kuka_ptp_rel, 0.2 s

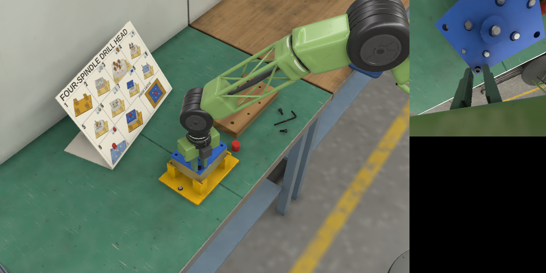R joints -17 50 83 0 48 49, 943 278 112, 0 0 -100, -53 -85 0, 21. Torso joints 657. Base. Camera 586 1025 1202, 27 -60 -75, -91 -42 0

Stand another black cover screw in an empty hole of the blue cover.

PTP_REL {A1 0.00, A2 -0.41, A3 -0.28, A4 0.00, A5 0.70, A6 0.00}
